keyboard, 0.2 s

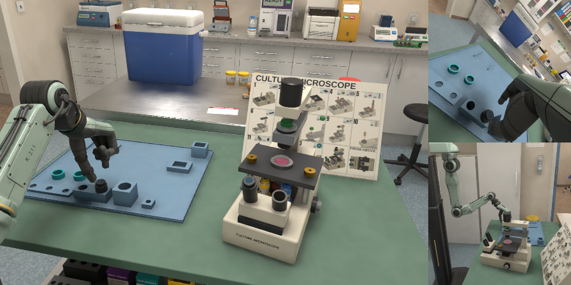R -285 459 742, 14 99 -3, 20 0 98, 28, tips 20 24 148, 20 89 150, 8 52 89, -13 48 80. Camera 561, 1 45 89, 100 -3 0

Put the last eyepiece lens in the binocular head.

> d1 f7
